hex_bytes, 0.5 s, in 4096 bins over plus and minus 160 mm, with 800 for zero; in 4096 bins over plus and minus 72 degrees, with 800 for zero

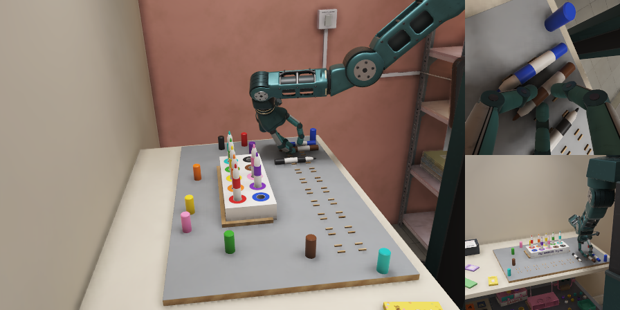R 164 460 1069, 57 82 4, 48 -29 -83, 21, tips 0 -17 153, 19 11 152, -16 9 153. Camera 498, -2 41 91, 100 6 0

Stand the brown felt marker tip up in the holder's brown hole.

800800800800800800F8180085A7F780080080085C7C77EE
